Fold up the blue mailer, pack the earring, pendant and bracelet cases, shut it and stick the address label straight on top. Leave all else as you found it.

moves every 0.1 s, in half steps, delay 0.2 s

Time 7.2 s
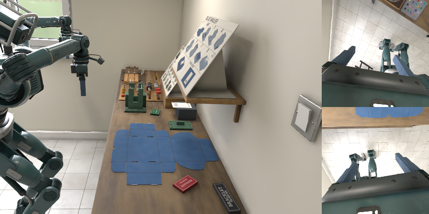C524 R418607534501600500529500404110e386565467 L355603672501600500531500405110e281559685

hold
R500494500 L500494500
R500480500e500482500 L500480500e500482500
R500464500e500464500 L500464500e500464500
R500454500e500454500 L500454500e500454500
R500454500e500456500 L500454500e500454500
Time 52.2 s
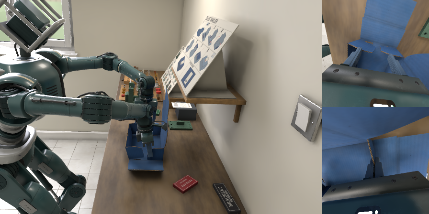C524 R500664497519598502512500401002e458583433 L489654550500600499600500507076e436589603

L510522503500502498500
L519522505500504498500
L516522504
hold
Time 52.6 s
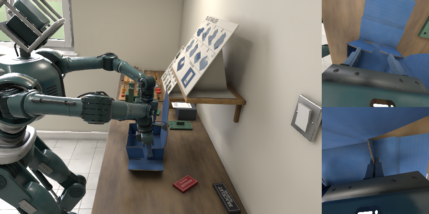C524 R500664497519598502512500401002e458583433 L490654550499600499600501507076e436589603

hold
hold
R500508498 L500516502
R502504498499500504514 L500518502
R502502500
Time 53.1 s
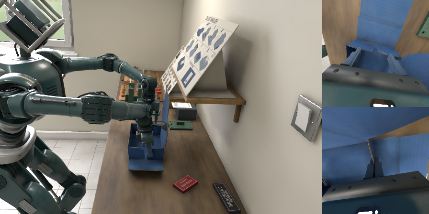C524 R500664497519598502512500401002e458583433 L491655550500600499600500506076e436590602

hold
hold
R500496500500500502500
R496468499
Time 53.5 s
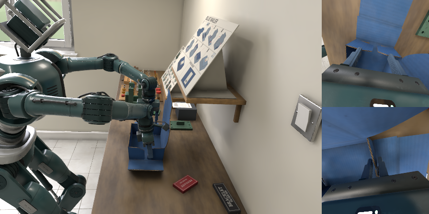C524 R500664497517598502512500401016e458583433 L492655550501600499600500506076e436590602

R493440493499502504484
R497432465499504508500
R506444432499504510500
R518468406500504512500
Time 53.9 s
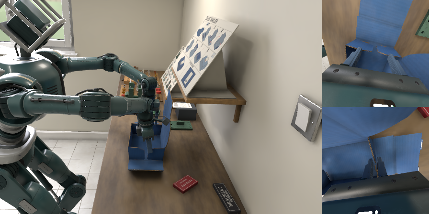C524 R499655496515599502511500401009e458580432 L492655550501600499600499506076e436590602

R526494393500504514500
R525516386498504514500e477514450
R518528392498504512500e478514456
R510536421499504510500
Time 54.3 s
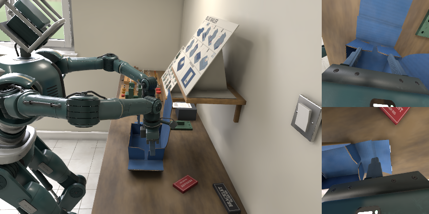C524 R503650475506600501508501400000e452578420 L492655550501600499600499506076e436590602

R505542452499502508500
R501544480
R500542498
R501534506
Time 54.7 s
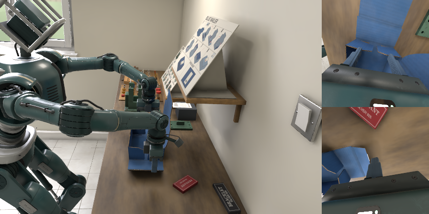C524 R505657460500600501506501400000e449582413 L492655550501600499600499506076e436590602

R500522510
R500492530
R500468553500500498510
R500474553500500490500
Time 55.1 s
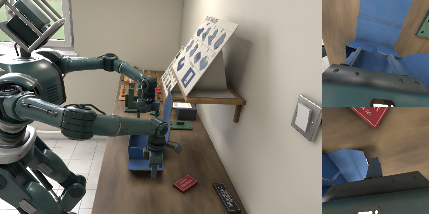C524 R505663461499600500506500400000e450585414 L492655550501600499600499506076e436590602

R498496538501500482524
R497500532502500474500
R497490534502500470520e491480491
R496472540503500466500e491472493
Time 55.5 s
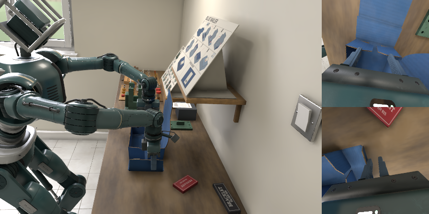C524 R504659470509600500506500400022e451582417 L492655550501600499600499506076e436590602

R497462544503500464520
R497462550503500466500
R496472556503500468509
R497488558500500470500
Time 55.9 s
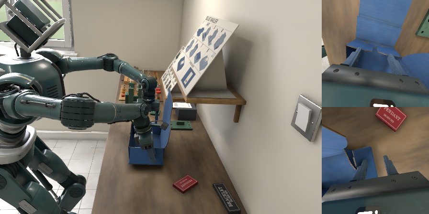C524 R504653479535594502505500400050e450577415 L492655550501600499600499506076e436590602

R498504556500500474500
R496516552503500482500
R497522548502500488488
R498528540
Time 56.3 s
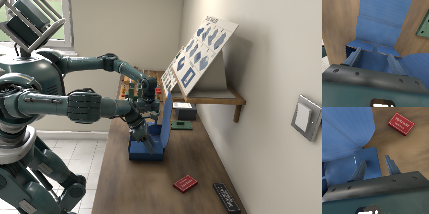C524 R503650491554584502505500400055e453576421 L492655550501600499600499506076e436590602

R500532530500500500481
R500540512
R500548498497500504480 L496518501501500504486
R502556486e505520507
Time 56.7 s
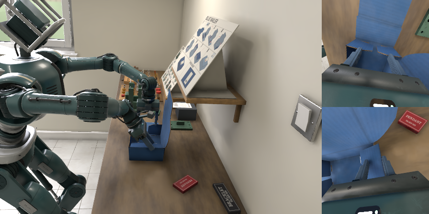C524 R502653500559581504505501400037e456579429 L492655550501600499600499506076e436590602

R502564476495500507477e503520505
R503560482
R502548484
R502540484495502505500
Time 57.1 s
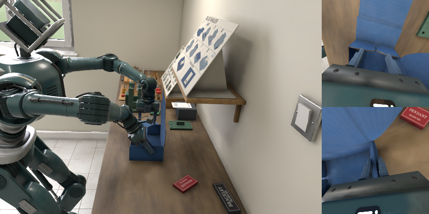C524 R502659499559581505506502400016e457582430 L491656550501600500600499506062e436590602

hold
hold
R503510490
hold
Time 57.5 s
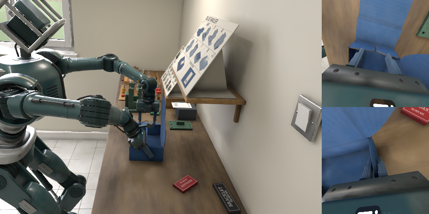C524 R502664498558582505506501400014e458584430 L492656550501600500600499506061e436590602

hold
hold
hold
hold
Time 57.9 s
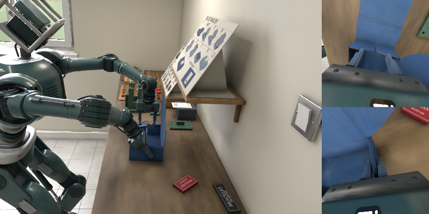C524 R502664498557582504506501400013e458584430 L492656550501600500600499506061e436590602

hold
R503518492498502502495
R503530492
R503540492
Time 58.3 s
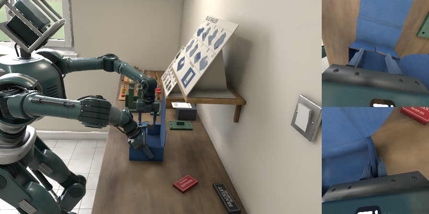C524 R502665498557582504506501400013e458584430 L492656550501600500600499506061e436590602

R501546492
R501540494 L498510498
L501510494
L501512492
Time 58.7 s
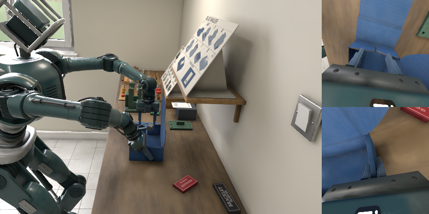C524 R502667498558582503505500400010e458586431 L491656550501600500600499506062e436590602

R503534494500500500500 L501512492
L501512494
hold
hold
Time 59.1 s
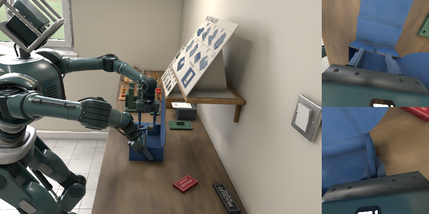C524 R502667498557582503505500400009e458586431 L491656549500600500600500506062e437590601

R503538494
R503540494
R503542494
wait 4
R503542494
R503546494
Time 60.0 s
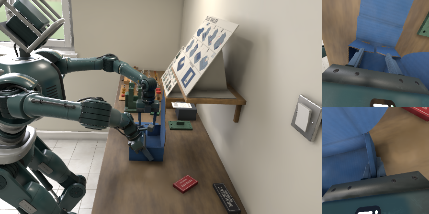C524 R502668498556583503505500400009e458586431 L491656549500600500600500506062e437590601

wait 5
R505522493
R507502491499498496495
R507498493501498494495
R507498493501498494495
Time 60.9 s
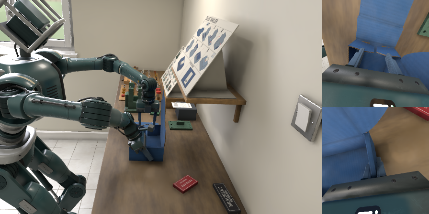C524 R502668498555584503505500400010e458586431 L491656549500600500600500506062e437590601

R507498495
hold
hold
hold
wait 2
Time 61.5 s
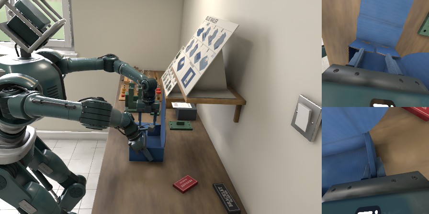C524 R502668497555584503506500400009e458586431 L492656549500600500600500506061e437590601

hold
R507504497
R507512497501498494507
R507522497
R507530495
R507532495
hold
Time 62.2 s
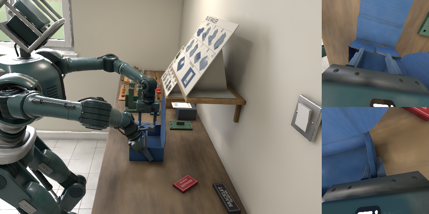C524 R502668497555584503506500400009e458586431 L492656549500600500600500506061e437590601

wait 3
R507538495
R507542495
R505544495
hold
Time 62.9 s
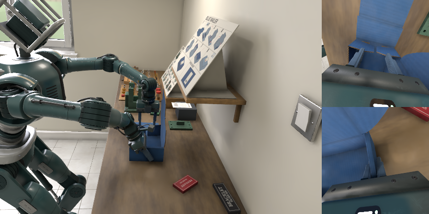C524 R502668497555583503506500400009e458586431 L492656549501600500600499506061e437590601

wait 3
R504504501500500500500
hold
hold
R504506501
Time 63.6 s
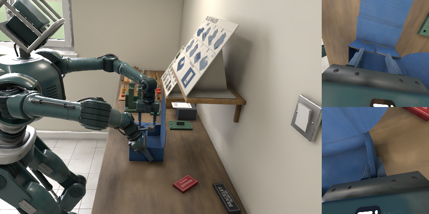C524 R502668497554584503506500400010e458586431 L491656549500600500600500506061e437590601

R502502500500500500500
hold
hold
hold
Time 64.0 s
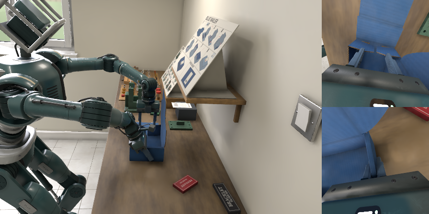C524 R502668497553584503506500400009e458586431 L492656549500600500600500506061e437590601

R502502500
R502502500500500500500
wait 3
R502502500500500500510
hold
hold
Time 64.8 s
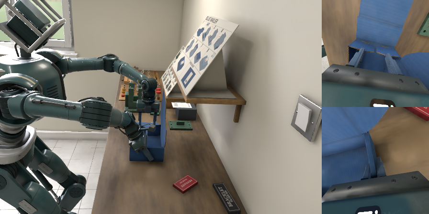C524 R502668497553585503506500400009e458586431 L492656549500600500600500506061e437590601

hold
hold
R502504498500500500491
hold
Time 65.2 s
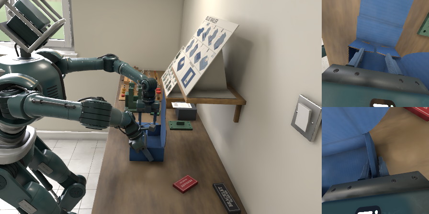C524 R502667497553585503506500400019e458586431 L492656549500600500600500506061e437590601

hold
hold
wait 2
R505528497499500494500
R507548493500500490500
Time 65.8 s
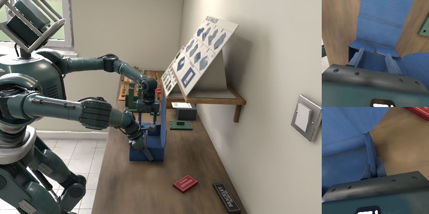C524 R502667497553585503506500400011e458586431 L492656549500600500600500506061e437590601

R503552492
hold
hold
R503548492499500494500
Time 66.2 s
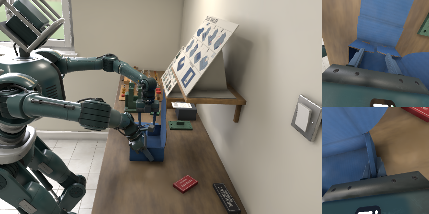C524 R503668497556583504506500400011e458587431 L491656549500600500600500506061e437590600

hold
hold
R503524492
R503504492499500494496
R503500492
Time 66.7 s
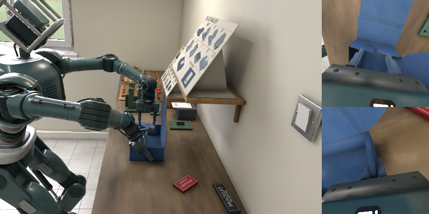C524 R502668498554584504506501400011e458587431 L491656549500600500600500506061e437590600

R505502495500500490496
R505502497501498490500
hold
hold
